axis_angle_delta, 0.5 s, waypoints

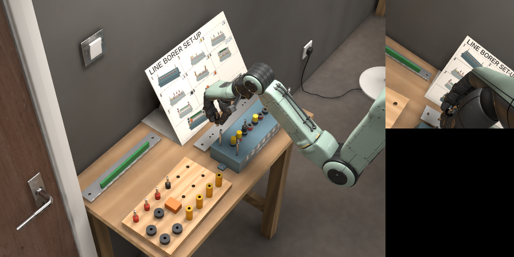R 586 -45 188, 0 0 -100, 97 -25 0, 7, tips 19 42 148, 31 69 150, 8 68 149, -13 52 68. Base. Camera 71 1035 1426, 33 -59 -73, -87 -49 0

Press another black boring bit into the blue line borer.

position: -7.1 -18.5 -1.2; rotation: -0.81 0.32 -0.49 0.4; gripper: 0.0; thumb: 0.2 1.3 -0.4; index: -0.2 -0.9 -0.3; middle: -0.1 -0.6 -0.3; ring: 0.0 -0.1 0.0
